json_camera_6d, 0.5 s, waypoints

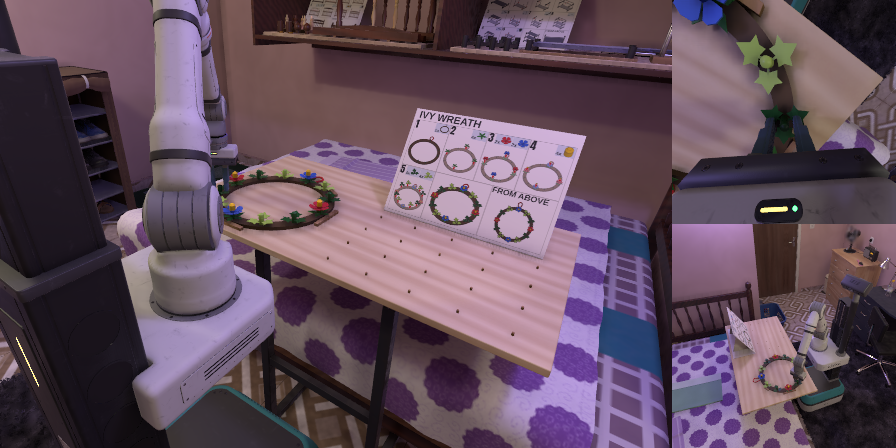R -336 -109 1127, -4 88 48, -100 -2 -5, 25. Base. Camera 506, 4 -88 -47
{"arm": {"position": [-0.336, -0.109, 1.127], "rotation": [0.037, 0.481, -0.876, -0.998, -0.017, -0.052], "gripper": 0.025}, "base": [0.000, 0.000, 0.000]}

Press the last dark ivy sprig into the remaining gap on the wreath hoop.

{"arm": {"position": [-0.332, -0.144, 1.096], "rotation": [0.037, 0.481, -0.876, -0.999, -0.018, -0.052], "gripper": 0.050}, "base": [0.000, 0.000, 0.000]}
